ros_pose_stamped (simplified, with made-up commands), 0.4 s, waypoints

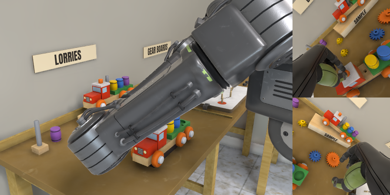R 463 -106 1013, -1 0 -100, 97 24 -1, 26, tips 15 18 124, 15 76 126, 6 43 74, -10 41 66, -21 39 60. L 377 103 932, 2 -1 -100, -98 -17 -2, 0, tips 14 -38 124, 16 -54 125, 6 -44 74, -10 -40 66, -21 -39 59. Base. Camera -146 585 1244, 72 -61 -34, -65 -76 1
right_pose: {position: {x: 0.4628, y: -0.1060, z: 1.0129}, orientation: {x: -0.614, y: -0.789, z: 0.003, w: 0.005}}
right_gripper: {position: 0.0265}
right_thumb: {thumb_x: 0.0151, thumb_y: 0.0179, thumb_z: 0.1241}
right_index: {index_x: 0.0154, index_y: 0.0756, index_z: 0.1255}
right_middle: {middle_x: 0.0063, middle_y: 0.0432, middle_z: 0.0739}
right_ring: {ring_x: -0.0097, ring_y: 0.0407, ring_z: 0.0658}
right_little: {little_x: -0.0210, little_y: 0.0393, little_z: 0.0596}
left_pose: {position: {x: 0.3768, y: 0.1027, z: 0.9318}, orientation: {x: -0.766, y: 0.643, z: -0.011, w: 0.004}}
left_gripper: {position: 0.0000}
left_thumb: {thumb_x: 0.0143, thumb_y: -0.0382, thumb_z: 0.1241}
left_index: {index_x: 0.0163, index_y: -0.0543, index_z: 0.1252}
left_middle: {middle_x: 0.0062, middle_y: -0.0435, middle_z: 0.0743}
left_ring: {ring_x: -0.0100, ring_y: -0.0399, ring_z: 0.0663}
left_little: {little_x: -0.0213, little_y: -0.0387, little_z: 0.0593}
base: {forward: 0.0000, left: 0.0000, turn_left: 0.000}

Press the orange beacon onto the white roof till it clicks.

right_pose: {position: {x: 0.4657, y: -0.1058, z: 1.0119}, orientation: {x: -0.614, y: -0.789, z: 0.004, w: 0.005}}
right_thumb: {thumb_x: 0.0152, thumb_y: 0.0180, thumb_z: 0.1241}
right_index: {index_x: 0.0153, index_y: 0.0755, index_z: 0.1255}
right_middle: {middle_x: 0.0063, middle_y: 0.0432, middle_z: 0.0740}
right_little: {little_x: -0.0207, little_y: 0.0393, little_z: 0.0598}
left_pose: {position: {x: 0.3769, y: 0.1032, z: 0.9319}, orientation: {x: -0.765, y: 0.644, z: 0.002, w: -0.002}}
left_thumb: {thumb_x: 0.0163, thumb_y: -0.0392, thumb_z: 0.1251}
left_index: {index_x: 0.0153, index_y: -0.0583, index_z: 0.1261}
left_middle: {middle_x: 0.0063, middle_y: -0.0434, middle_z: 0.0740}
left_ring: {ring_x: -0.0099, ring_y: -0.0404, ring_z: 0.0658}
left_little: {little_x: -0.0211, little_y: -0.0386, little_z: 0.0592}
base: {forward: 0.0000, left: -0.0001, turn_left: 0.000}
